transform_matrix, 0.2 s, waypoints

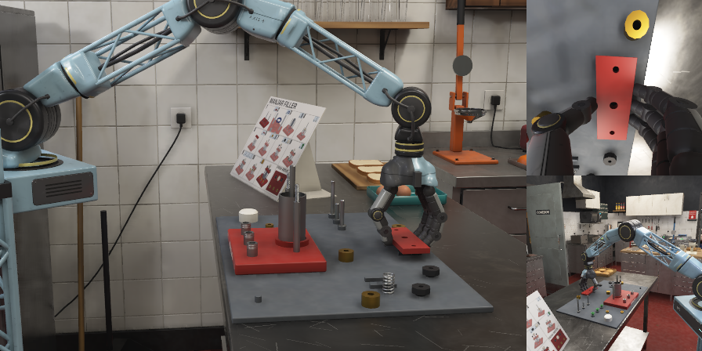R 641 -617 45, 0 0 -100, 83 -55 0, 53, tips 0 -40 175, 30 36 178, 0 36 178, -30 36 178. Base. Camera -505 -1506 465, 63 75 -20, 77 -64 0
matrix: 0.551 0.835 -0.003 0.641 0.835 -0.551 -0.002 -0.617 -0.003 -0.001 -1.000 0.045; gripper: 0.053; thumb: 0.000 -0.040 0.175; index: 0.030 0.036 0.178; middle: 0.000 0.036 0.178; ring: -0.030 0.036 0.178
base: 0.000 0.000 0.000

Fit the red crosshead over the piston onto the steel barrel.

matrix: 0.551 0.835 -0.002 0.631 0.835 -0.551 -0.002 -0.609 -0.003 -0.001 -1.000 0.080; gripper: 0.038; thumb: 0.000 -0.020 0.170; index: 0.030 0.025 0.176; middle: 0.000 0.025 0.176; ring: -0.030 0.026 0.176
